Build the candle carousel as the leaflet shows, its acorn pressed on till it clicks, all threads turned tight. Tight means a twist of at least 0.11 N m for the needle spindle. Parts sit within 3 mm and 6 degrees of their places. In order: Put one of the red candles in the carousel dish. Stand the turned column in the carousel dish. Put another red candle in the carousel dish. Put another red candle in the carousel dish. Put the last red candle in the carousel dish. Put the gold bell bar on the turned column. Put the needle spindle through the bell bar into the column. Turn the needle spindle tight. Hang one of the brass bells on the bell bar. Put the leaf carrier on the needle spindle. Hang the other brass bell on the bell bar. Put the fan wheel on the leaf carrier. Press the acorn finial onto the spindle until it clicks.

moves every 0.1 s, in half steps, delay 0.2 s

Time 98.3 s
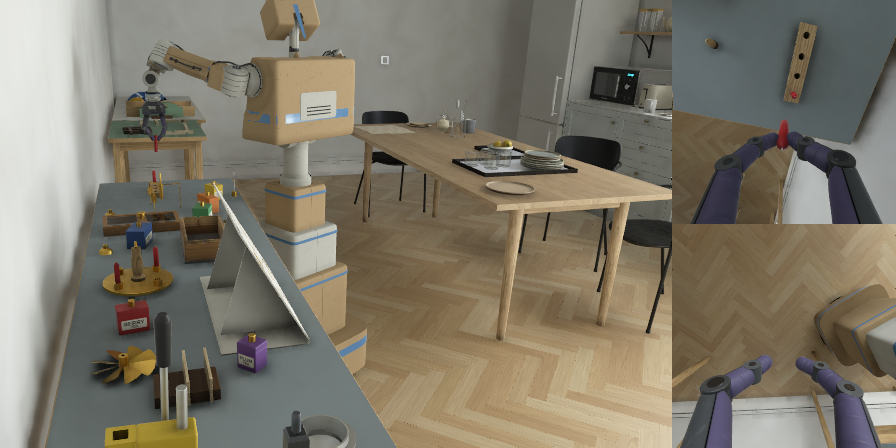C519 R460639987500600500520500402026t500478646i500521646e504544966 L322620863500600500415500448007t500511646i500488646e349536818

B500500501
B500500506
B500501514
B500501522
B499502531
B499503539
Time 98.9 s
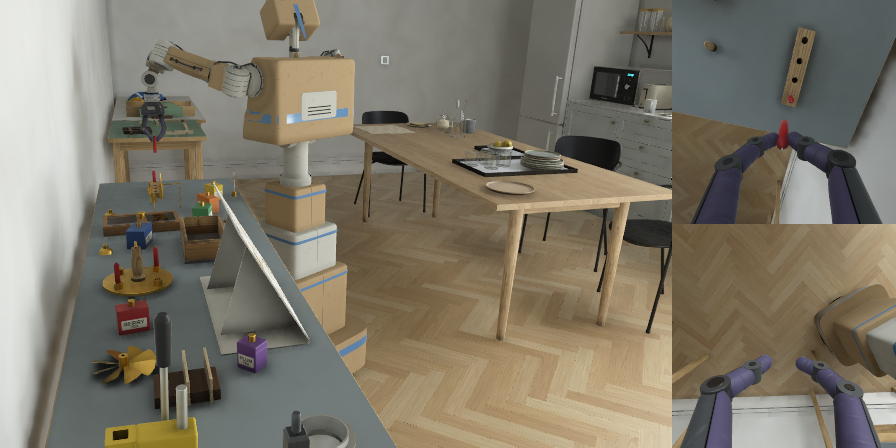C519 R455639986500600500524500403026t500478646i500521646e500544967 L321620858500600500417500444007t500511646i500488646e350536813

R501496496 B499503545
B499503552
B499504557
B499504564
B498505570
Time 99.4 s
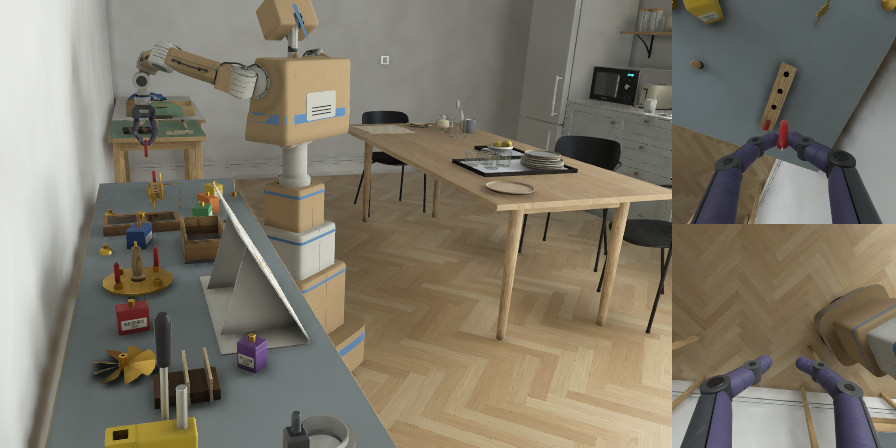C519 R432639981500600500538500407026t500478646i500521646e483544969 L319620834500600500426500433007t500511646i500488646e353536797

B498505574
B498505579
B498505582
B498506584
B498506585
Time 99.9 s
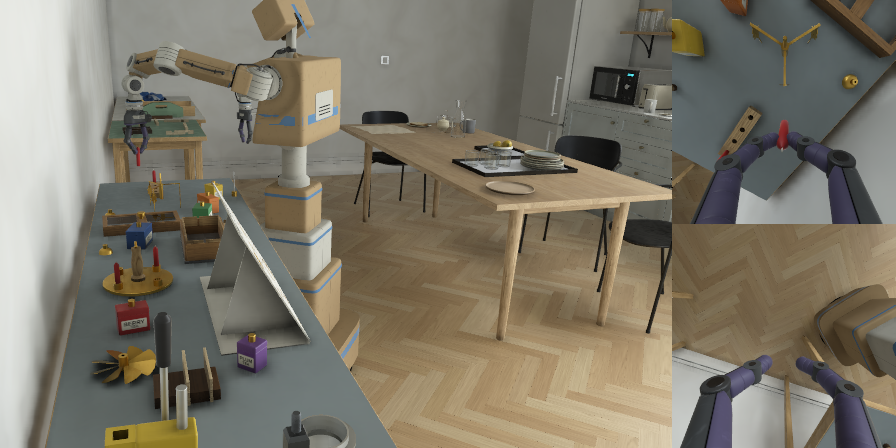C519 R395639965500600500561500421026t500478646i500521646e448544966 L325620793500600500446500416007t500511646i500488646e367536767

B498506588
B498505589
B498505586
B498506585
B498506583
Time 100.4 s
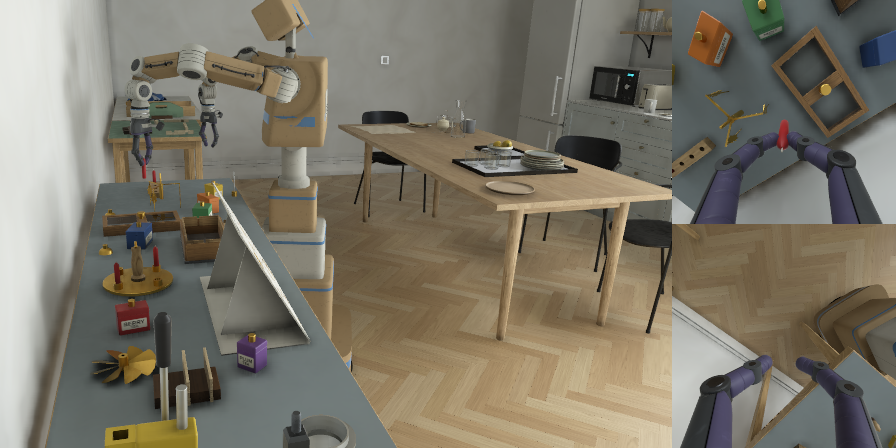C519 R359639933500600500582500443026t500478646i500521646e409544951 L345620748500600500475500403007t500511646i500488646e393536737

B498505580
B498505579
B499505574
B499504569
B499504565
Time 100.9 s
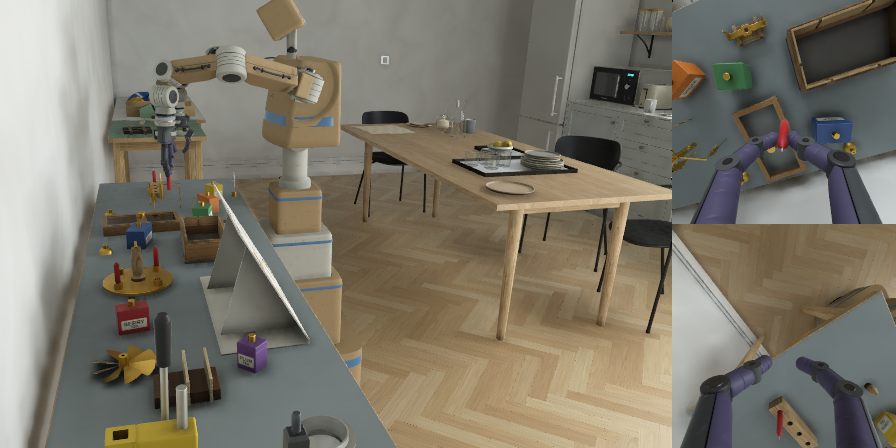C519 R334639891500600500596500472026t500478646i500521646e373544921 L379620711500600500507500400007t500511646i500488646e432536714

B498504559
B499504552
B499503546
B499502538
B499502529
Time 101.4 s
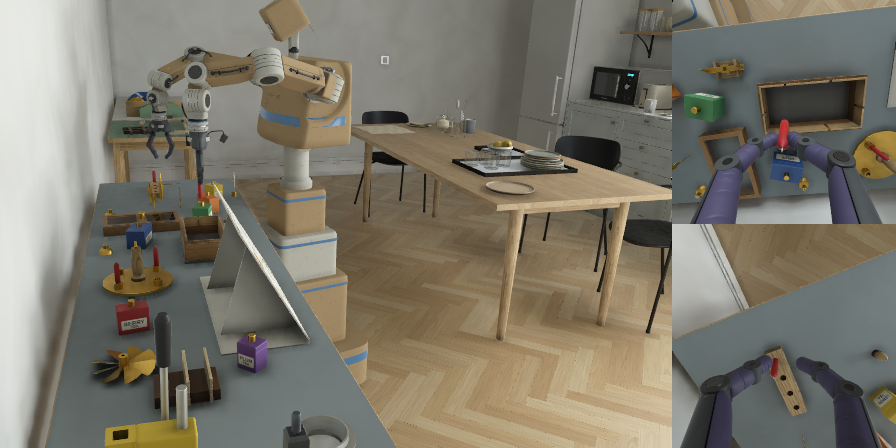C519 R325639861500600500600500492026t500478646i500521646e357544898 L406620694500600500527500404007t500511646i500488646e457536708

B500501522
B500501514
B500501507
hold
hold
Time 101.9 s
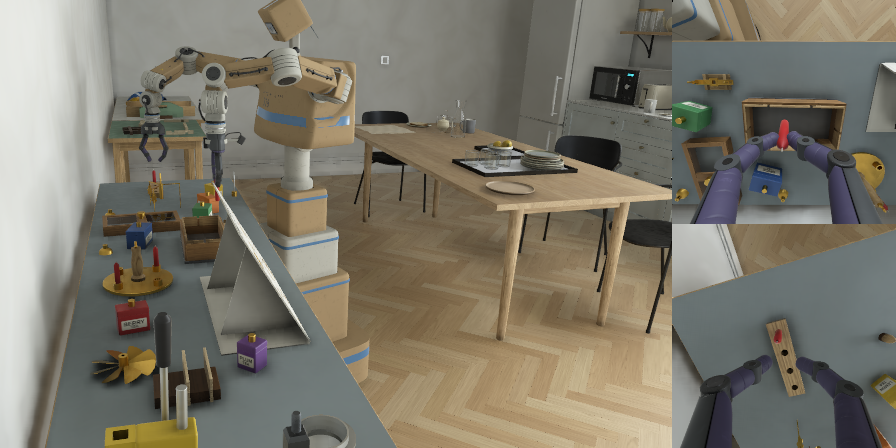C519 R323639850500600500600500500026t500478646i500521646e353544889 L416620689500600500534500406007t500511646i500488646e466536707

hold
R495500509500486500500
R489502515500470500500e498512499
R491512516500458500500e497516501
R494522511499452502500e497520497
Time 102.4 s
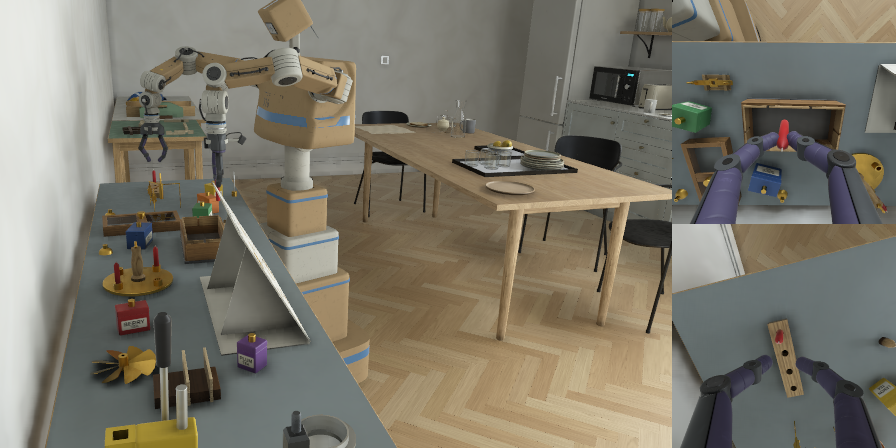C519 R322639851500600500600500510026t500478646i500521646e353545890 L416620689500600500534500406007t500511646i500488646e466536707

R498524506499458502500e497524495
R501518503499470502500
R502508501500484500500
R503498499
hold
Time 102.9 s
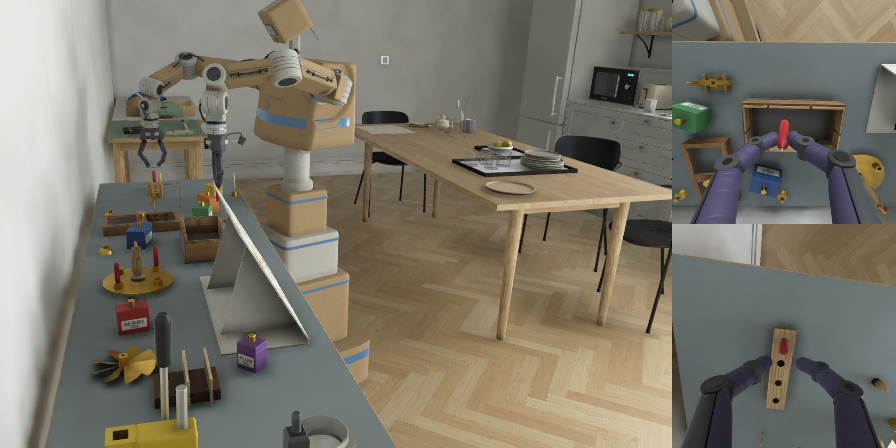C519 R321645853500600500592500540026t500478646i500521646e352549890 L416620690500600500534500406007t500511646i500488646e466537707

R504498501
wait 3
R503496499
hold
hold
Lt500485493i500526486
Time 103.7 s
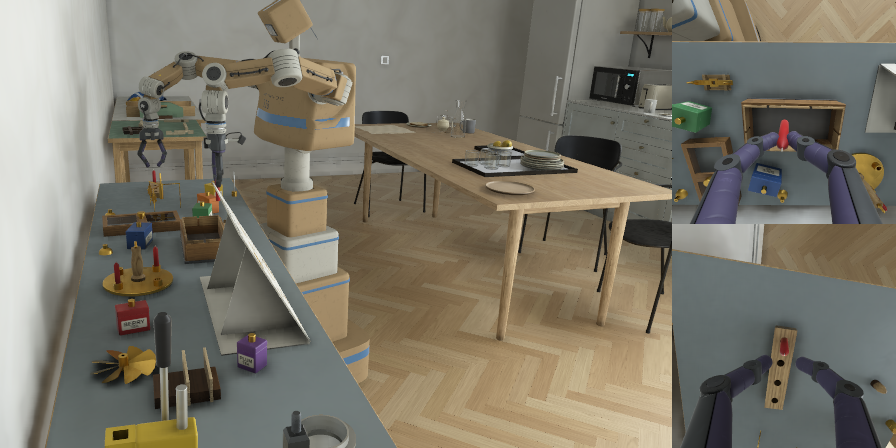C519 R321645853500600500592500540026t500478646i500521646e352549890 L416620690500600500534500406007t500511646i500488646e466537707

hold
hold
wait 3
R504508501
R503520503
R503530503
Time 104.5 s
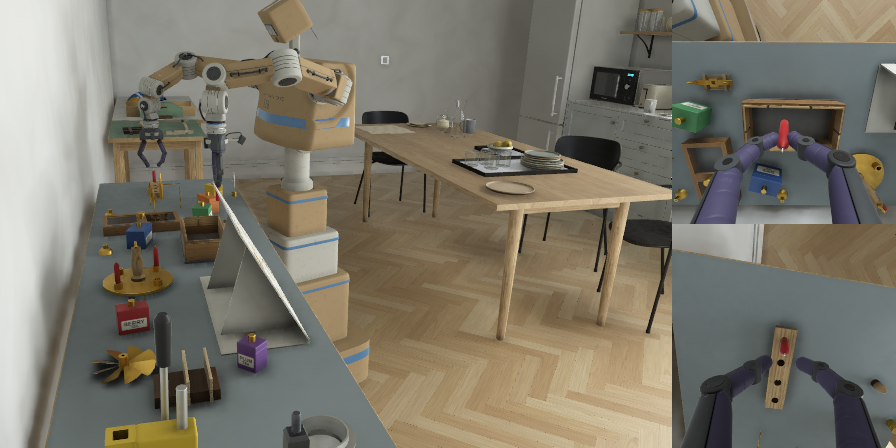C519 R321645853500600500592500540026t500478646i500521646e352549890 L416620690500600500534500406007t500511646i500488646e466537707

R503532503
R503530503
R502522501
R502510501
hold
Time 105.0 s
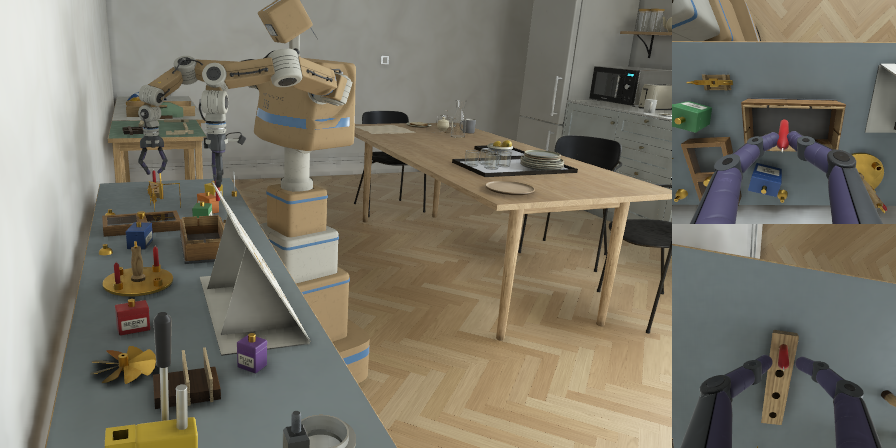C519 R321653853500600500592500540026t500478646i500521646e352554889 L416620690500600500534500406007t500511646i500488646e466537707

hold
Rt500505500i500496500
hold
Rt500505500i500496500
Rt500505500i500496500
Rt500505500i500496500
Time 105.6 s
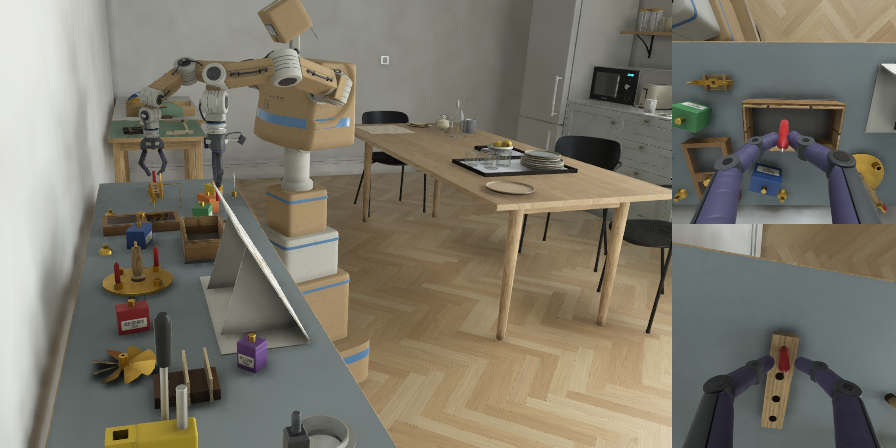C519 R321654853500600500592500540020t500482646i500519646e352555888 L416620690500600500534500406007t500511646i500488646e466537707

Rt500505500i500496500
Rt500505500i500496500
Rt500501500i500499500
R504498499t500507497i500489496
Rt500513493i500480490
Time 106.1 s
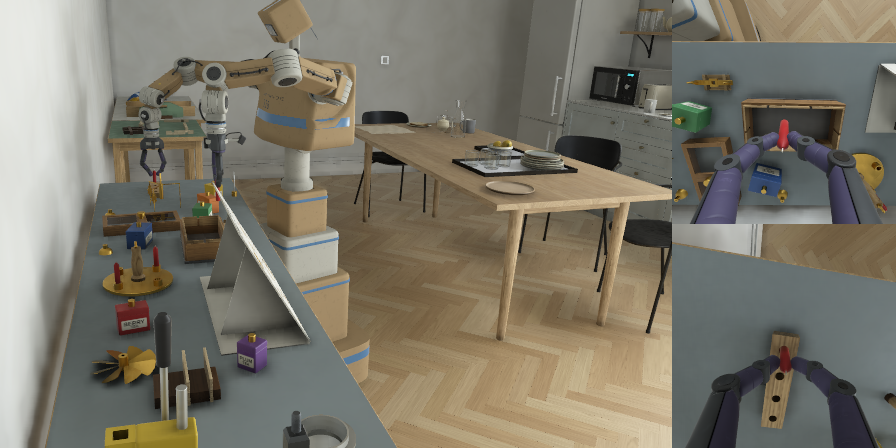C519 R321654853500600500592500540010t500488646i500515647e352555888 L416620690500600500534500406007t500511646i500488646e466537707

Rt500517491i500475487
Rt500516492i500476488
Ri500476488
hold
hold
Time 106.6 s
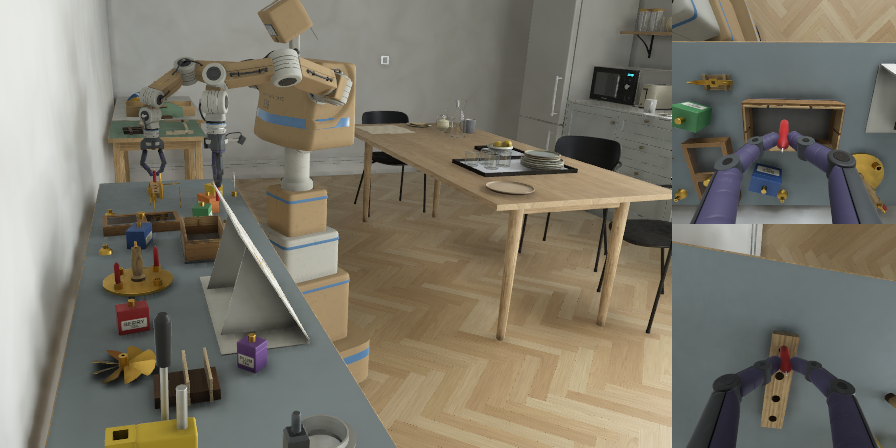C519 R321655853500600500592500540007t500490645i500513646e352555888 L416620690500600500534500406007t500511646i500488646e466537707

R502480501
R502462501
R506444502500498500500
R508432501500494500500e503458503
R515412500500484500500
R521402499502474501500
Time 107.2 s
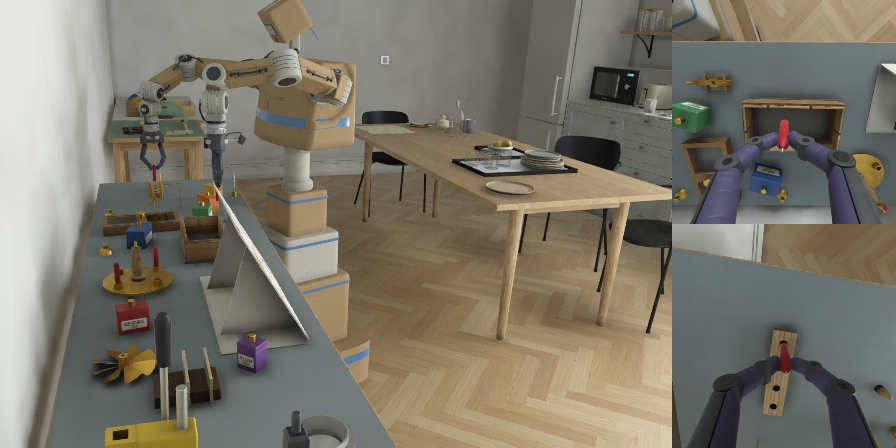C519 R321647853500600500591500541007t500490645i500513646e352551890 L416620690500600500534500406007t500511646i500488646e466537707

R525408500502472501500
R525420500501474498500
R523440501501482498500
R520462502501490498500
R513480500
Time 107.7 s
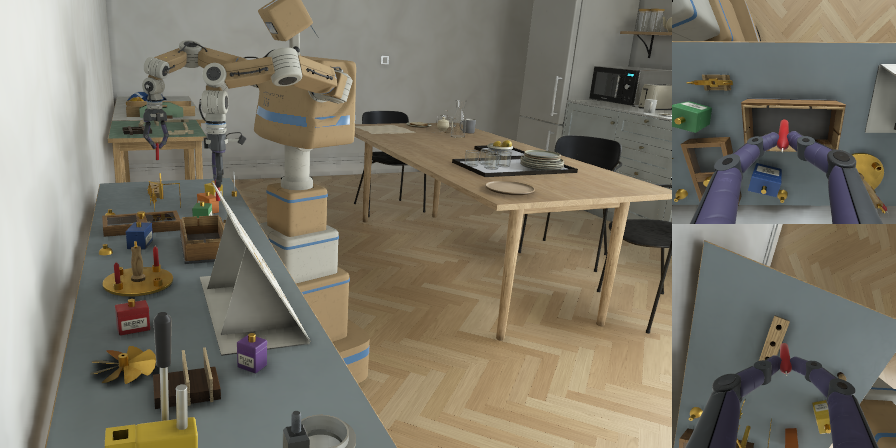C519 R326625853499600500581501559007t500490645i500513646e355538895 L416620690500600500534500406007t500511646i500488646e466536707

R506490500500498500500
hold
hold
hold
B500503501
B501509502
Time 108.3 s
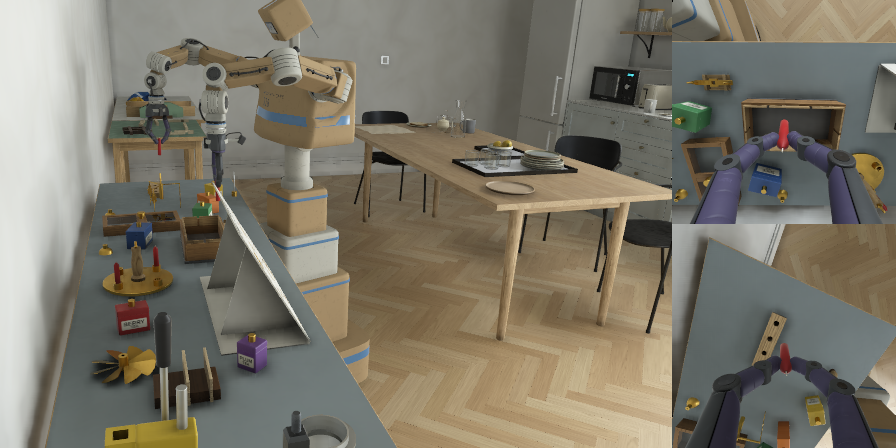C519 R328621853499600500579501562007t500490645i500513646e356536897 L416620690500600500534500406007t500511646i500488646e466536707

B503516502
B504522503
B504528504
B505534505
B506540505
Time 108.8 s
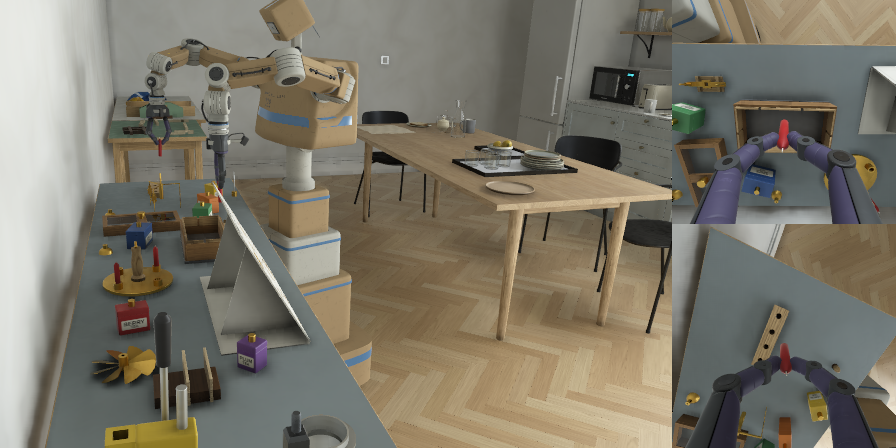C519 R330621847500600500578501562007t500490645i500513646e358536890 L420620684500600500535500406007t500511646i500488646e469536701

B507547506
B508551507
B509557508
B509560508
B509563508
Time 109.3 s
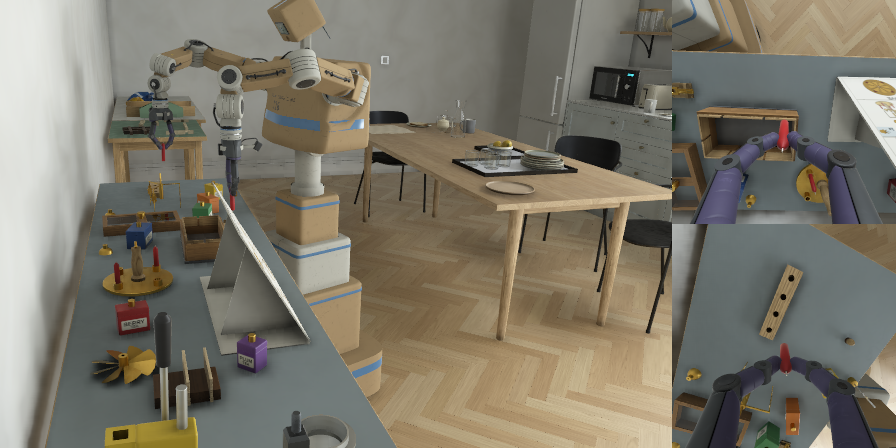C519 R340621824500600500577501564007t500490645i500513646e367536868 L433620663500600500536500407007t500511646i500488646e482536681

B510568509
B510570510
B511574510
B511573510
R502498501 B511575510
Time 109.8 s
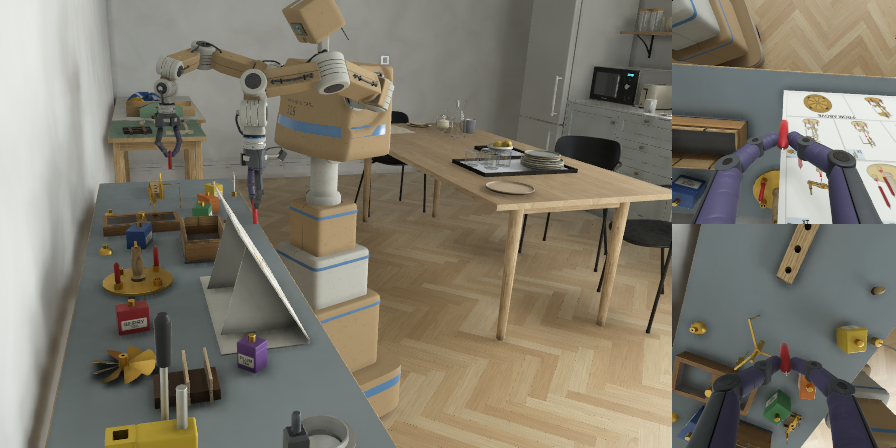C519 R357621786500600500575500566007t500490645i500513646e384536827 L456620628500600500540500408007t500511646i500488646e507536645

B511576510
B511575510
B511574510
B511573510
B511571509
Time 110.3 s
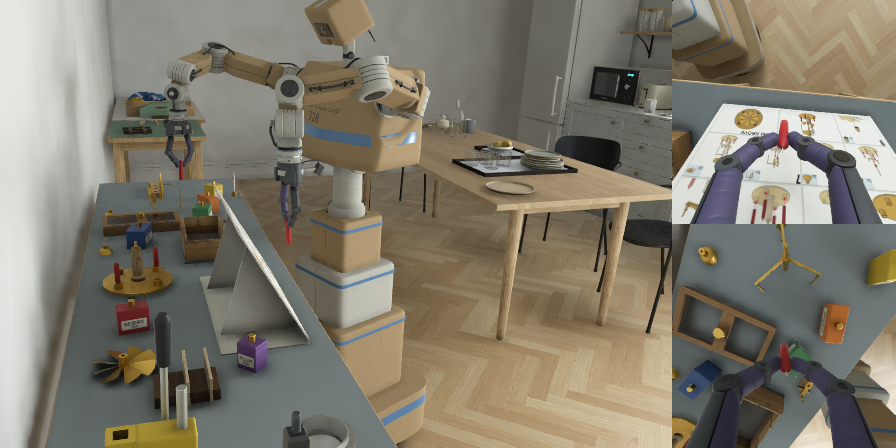C519 R375621750500600500573500569007t500490645i500513646e399536796 L478620596500600500543500410007t500511646i500488646e526536618

B510570509
B509565509
B509562509
R502498505500500500500 B509558508
R501498503 B508553507
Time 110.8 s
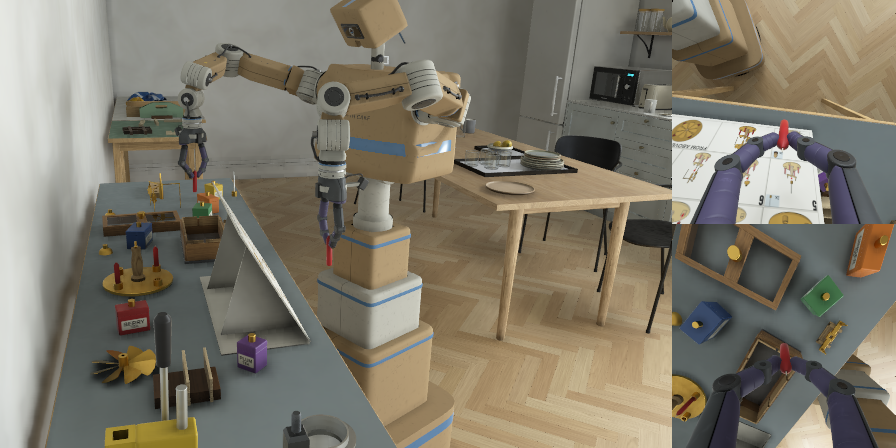C519 R396621711500600500570500571007t500490645i500513646e420536755 L505620560500600500546500411007t500511646i500488646e555536581

B507547506
B507544506
B506537505
B505531504
B504526503
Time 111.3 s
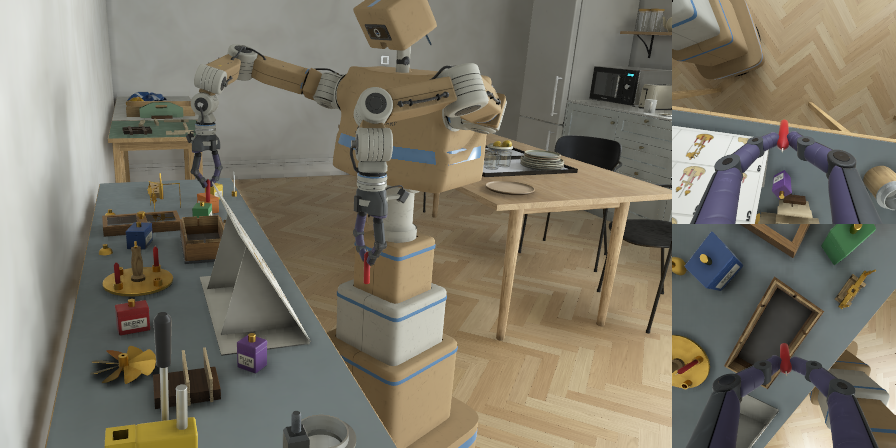C519 R410621687500600500568500573007t500490645i500513646e430536735 L522620539500600500548500412007t500511646i500488646e569536564

B502518502
B502512502
hold
B503501500
B507499500
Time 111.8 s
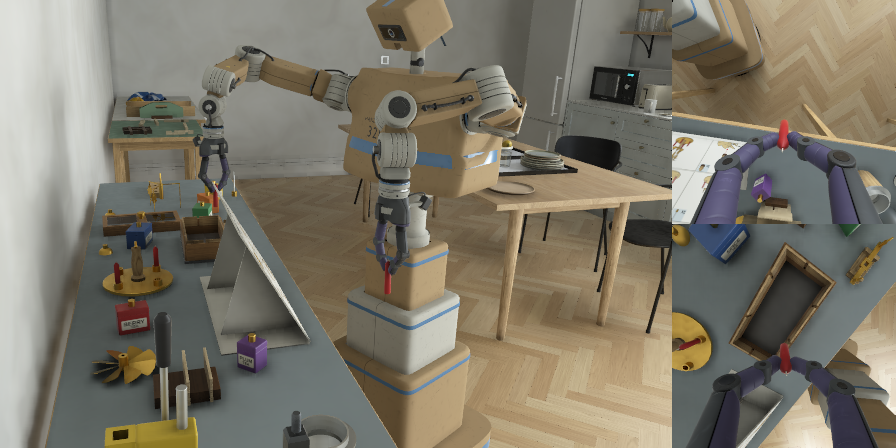C519 R417621676499600500568500574007t500490645i500513646e437536724 L531620529500600500549500413007t500511646i500488646e577536555

B513499500
B518499501
B523499501
B529499502
B534499502
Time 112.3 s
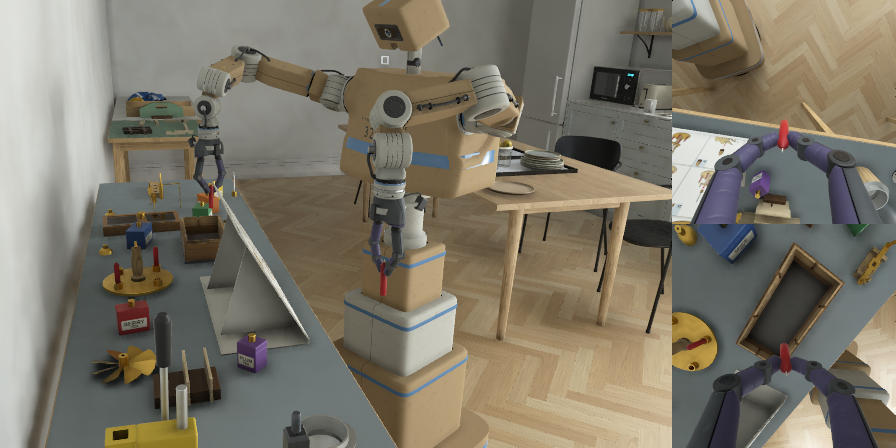C519 R413621672500600500567500574007t500490645i500513646e433536719 L527620526500600500549500413007t500511646i500488646e573536551

B536499502
B540499502
B542498502
B543498502
B544499502
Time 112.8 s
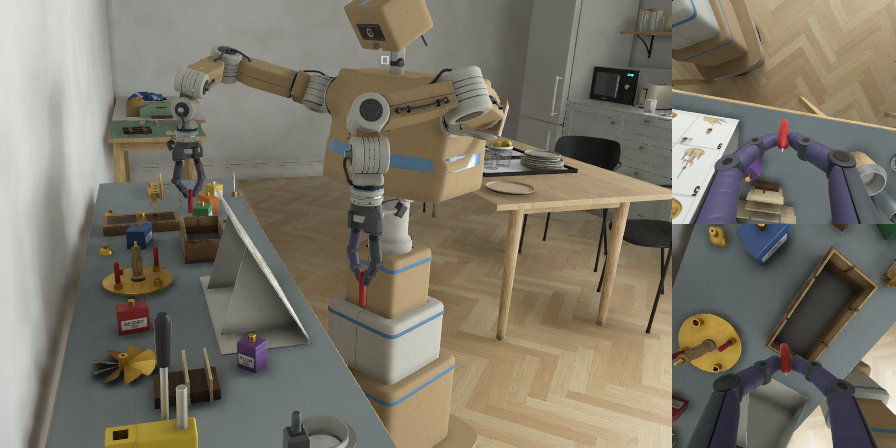C519 R400621659500600500567500574007t500490645i500513646e420536707 L515620514500600500550500413007t500511646i500488646e561536539

B545499502
B543498502
B541498502
B539499502
B535499502
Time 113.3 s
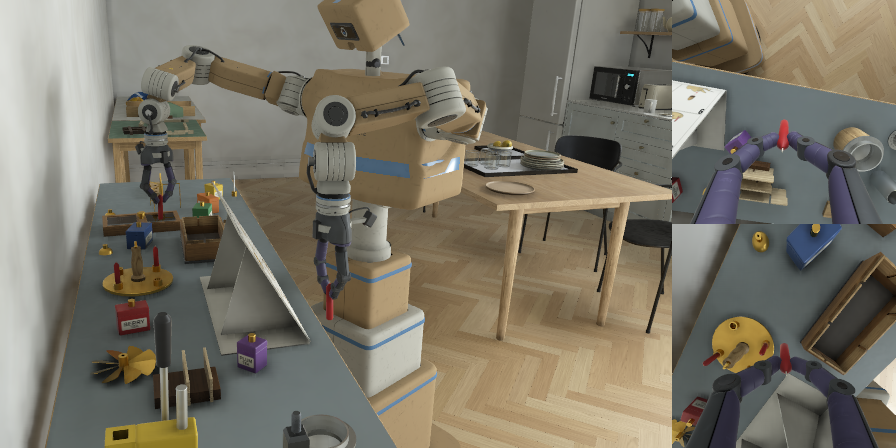C519 R383622643500600500566500575007t500490645i500513646e403536691 L500620498500600500550500414007t500511646i500488646e546536524

B532499502
B527499502
B522499501
B516500501
B510500501
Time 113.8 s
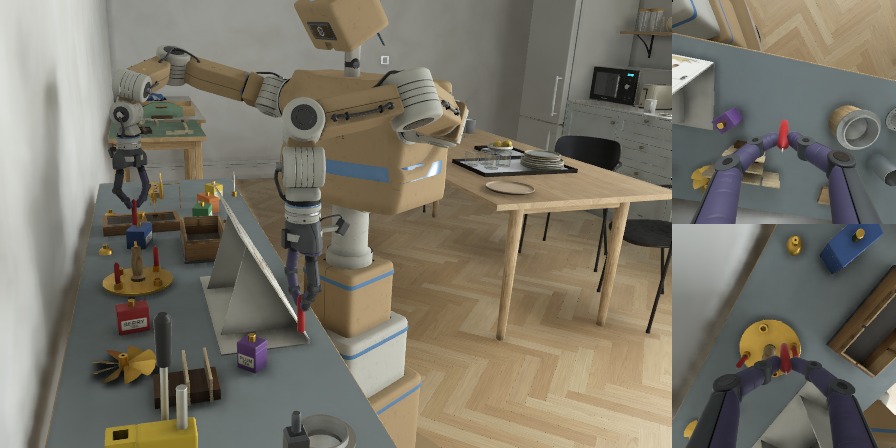C519 R369622629500600500566500575007t500490645i500513646e388536676 L487620485500600500551500414007t500511646i500488646e532536510

B505500500
hold
hold
hold
hold
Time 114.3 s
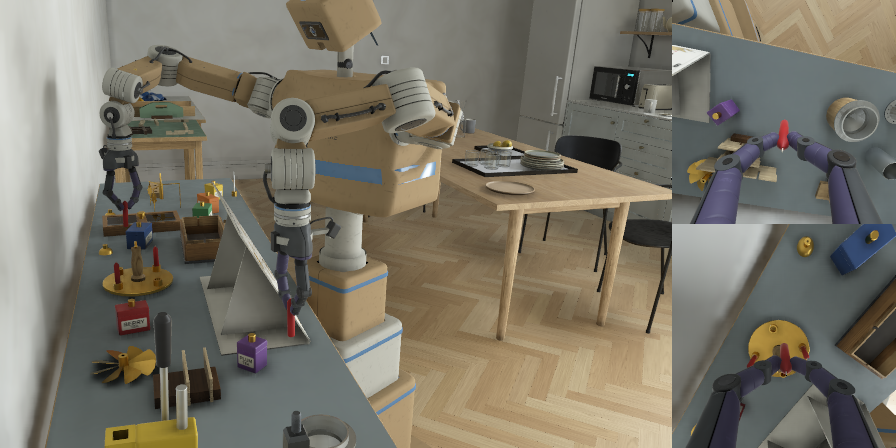C519 R367621626500600500566500575007t500490645i500513646e386536674 L485620482500600500551500414007t500511646i500488646e530536508

R495512493500496500500
R489532487500492500500
R485558482501484498500
R483576481504476497500
R484580484503474499500
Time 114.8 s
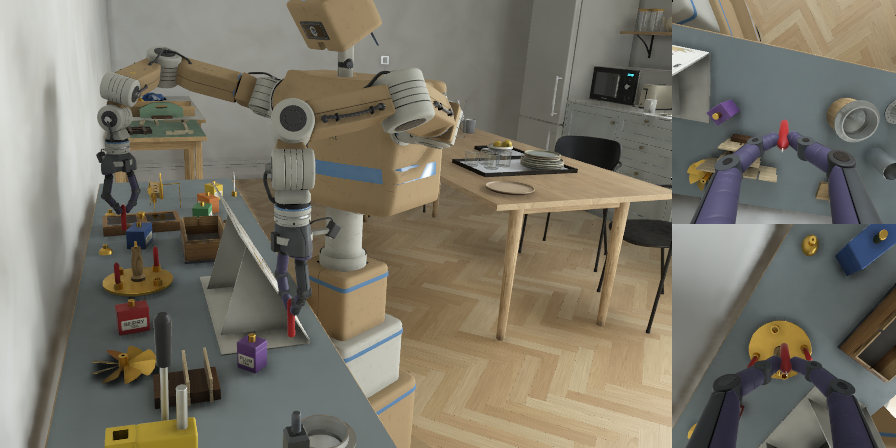C519 R365626624500600500563500578007t500490645i500513646e385539669 L485620482500600500551500414007t500511646i500488646e530536508

R488574489500478500500
R496556495500486500500
R501538498500490500500e499536481
R501516498
R502504501
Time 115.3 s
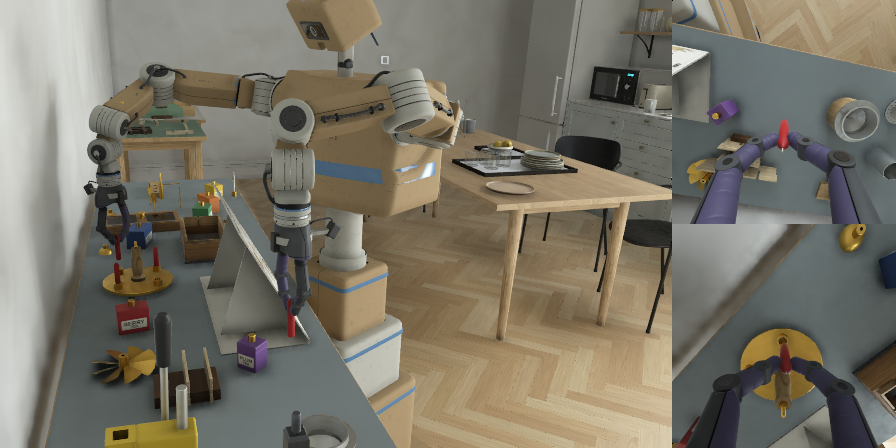C519 R362644621502600503548496588007t500490645i500513646e385548661 L485620482500600500551500414007t500511646i500488646e530536508

hold
hold
hold
hold
hold
hold
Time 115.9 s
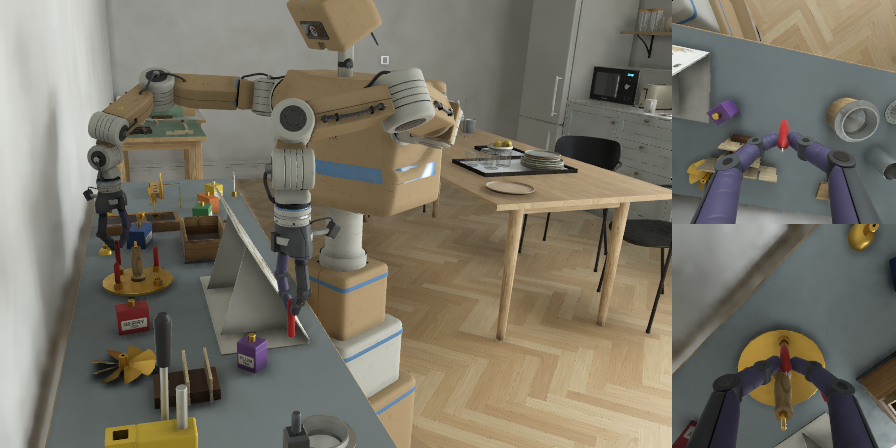C519 R361647621502600503546497589007t500490645i500513646e385550660 L485620482500600500551500414007t500511646i500488646e530536508

R504500502
R504502502501500503500
R504504502
R502504501
R502502501
R502502501
R504504502
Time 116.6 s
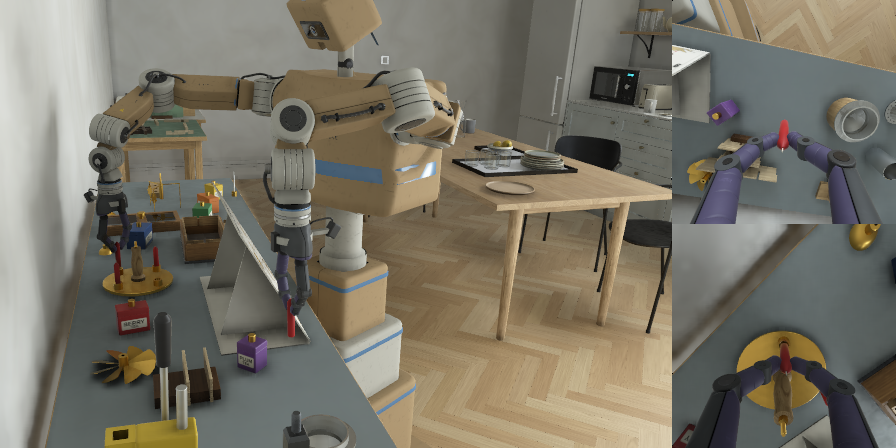C519 R361648621501600503546497589007t500490645i500513646e385551660 L485620482500600500551500414007t500511646i500488646e530536508

R504508502
R504508502
R502508501
R502506501
R504506502
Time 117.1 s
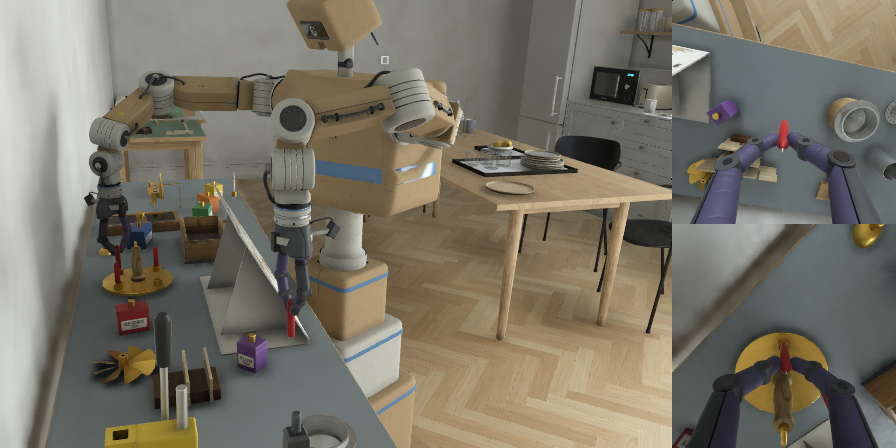C519 R361651621501600503546497589007t500490645i500513646e385553659 L485620482500600500551500414007t500511646i500488646e530536508

R504506502
R504508502
R502508501
R501506503
R502496501
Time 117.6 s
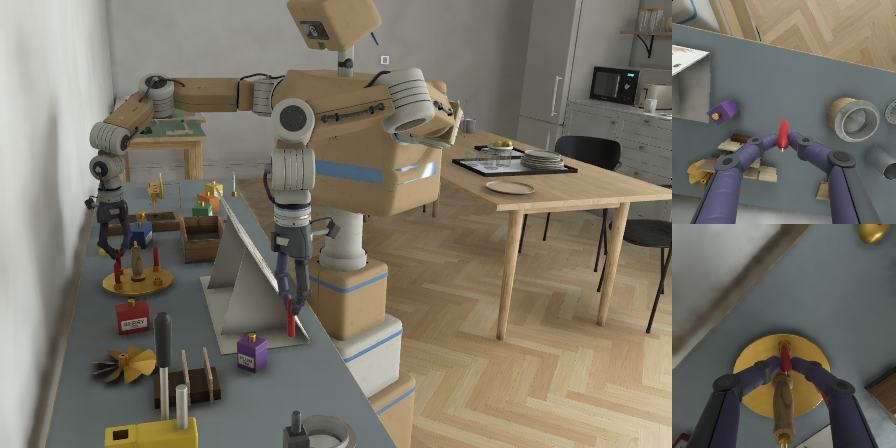C519 R361653621501600503546497589007t500490645i500513646e385554659 L485620482500600500551500414007t500511646i500488646e530536508

R504496502
hold
hold
hold
hold
Rt500514493
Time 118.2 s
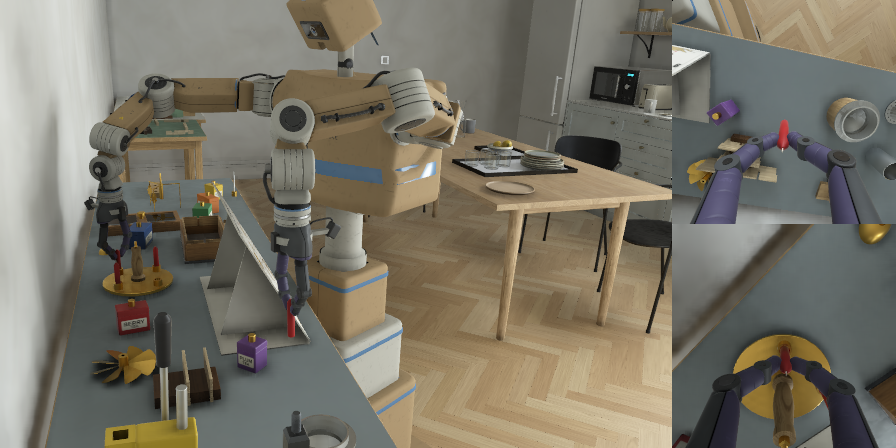C519 R361653621501600503546497589007t500490645i500513646e385554659 L485620482500600500551500414007t500511646i500488646e530536508

Rt500507497i500488495
Rt500499500i500500501
Rt500498500i500502500
Rt500496500i500504500
Rt500496500i500504500
Ri500503500
Rt500496500i500501500
Ri500501500
R504488502t500497500 L507498499
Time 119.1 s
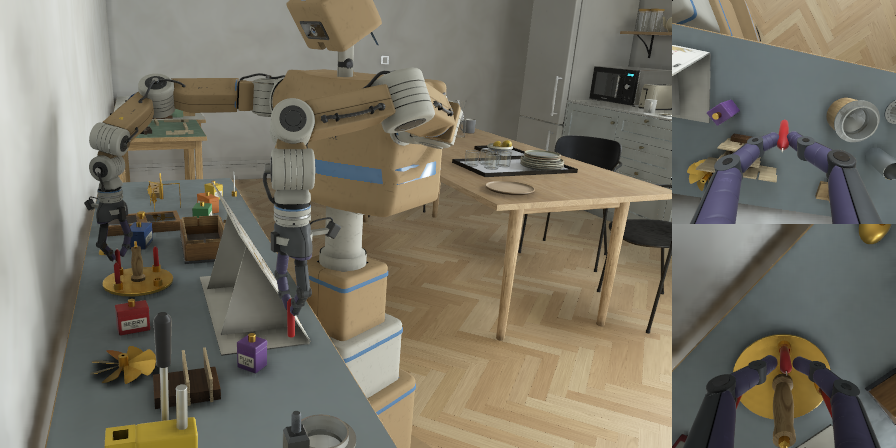C519 R361653621501600503546497589019t500483646i500518646e385554659 L485620482500600500551500414007t500511646i500488646e530536508

R504472502 L513496493
R502454501 L520496488
R502438501t500498500i500502500 L526496482
R504430502498500499500t500495500i500505500 L527496480
R504428502496500500500 L526496482
R504440502 L521496486
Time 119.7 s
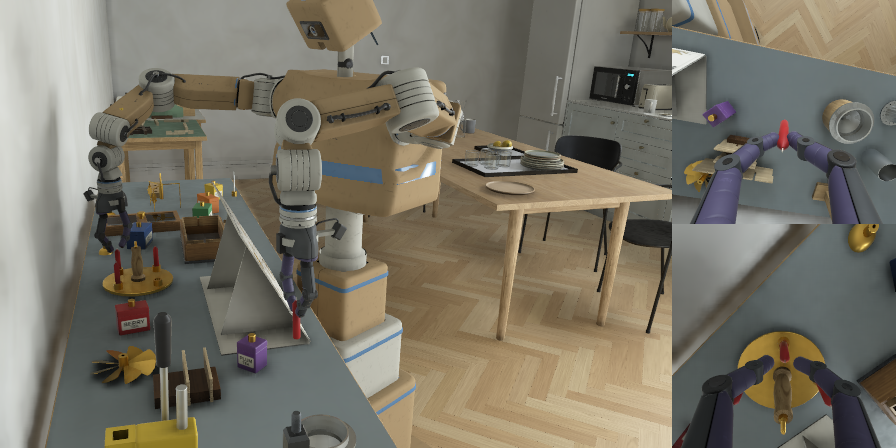C519 R361643621501600503546497589023t500480646i500519646e385547662 L488620479500600500551500414007t500511646i500488646e533536507

R502454501497500501500 L516496491
R502474501 L509498496
hold
L504498502
hold
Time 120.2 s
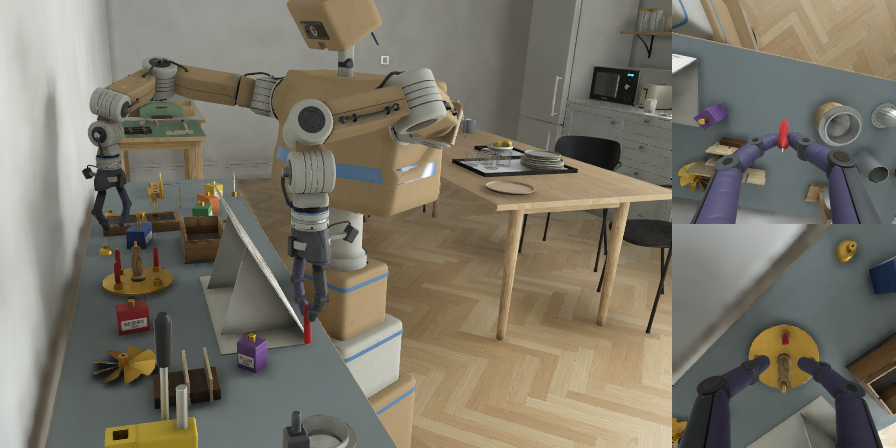C519 R361632621500600500546500589031t500476646i500523646e385543666 L492620476500600500551500414007t500511646i500488646e535536507

R504496502
hold
hold
hold
L504496502
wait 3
B498500495
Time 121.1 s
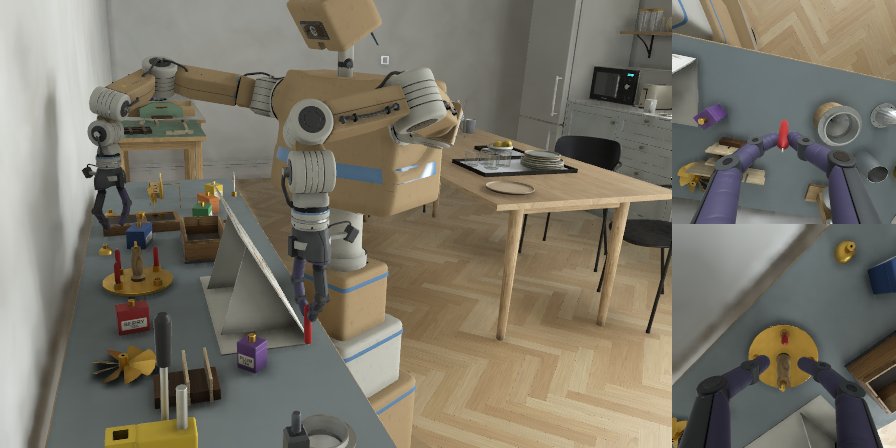C519 R361632621500600500546500589031t500476646i500523646e385543666 L492619475500600500551500414007t500511646i500488646e535536507

B494501483
B488503468
B482505452
B477506441
B474506433
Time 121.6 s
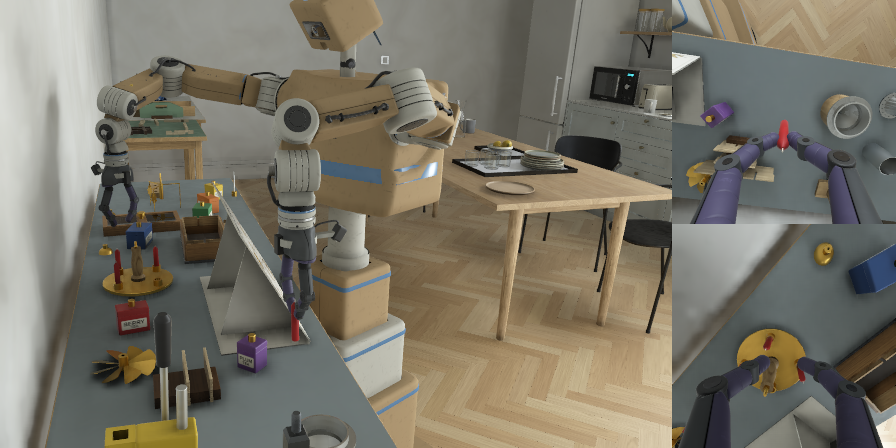C519 R365632636500600500554500584031t500476646i500523646e393542680 L483620480500600500543500410007t500511646i500488646e529536508

B473506429
B474507430
B475506435
B479505445
L504498501500500502500 B484504459
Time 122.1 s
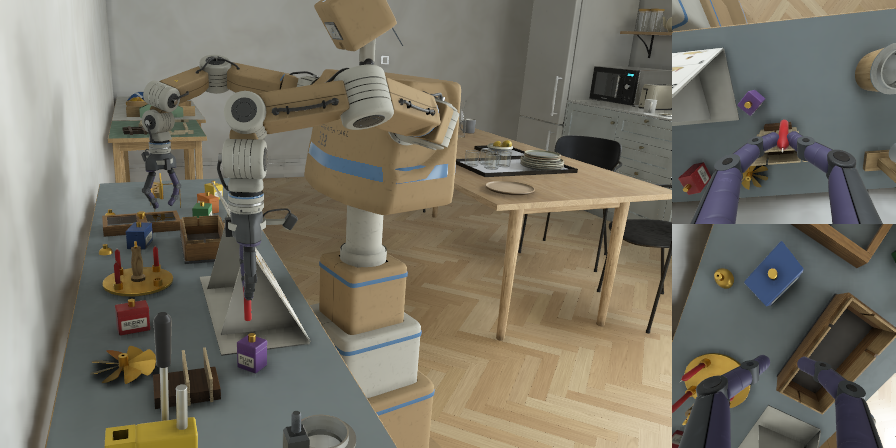C519 R384632678500600500573500569031t500476646i500523646e421543713 L460619498501600500520500402007t500511646i500488646e511536514

L502500500 B490502474
B496500487
B500499489
B502497479
B503495465
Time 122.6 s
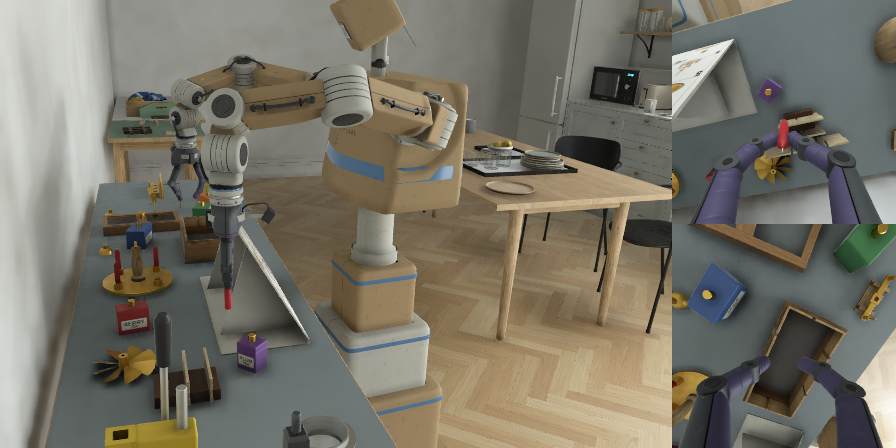C519 R393632692500600500578500562031t500476646i500523646e433543722 L453620506500600500512500401007t500511646i500488646e505536517

B503493452
B504492441
B504490432
B504489427
B505489423
